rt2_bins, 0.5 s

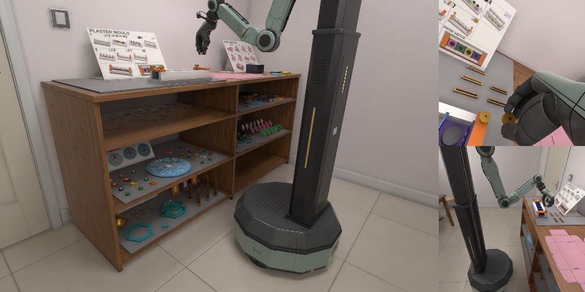R 600 67 1048, 0 -1 -100, 94 -33 0, 18, tips 19 37 148, 31 75 150, 8 74 150, -14 51 67. Base. Camera -509 1182 1045, 61 -71 -35, -75 -66 2

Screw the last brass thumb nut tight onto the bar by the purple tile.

0 102 142 118 128 128 234 247 128 128 128 128 128 128 128 128 128 128 128 128 128 128 128
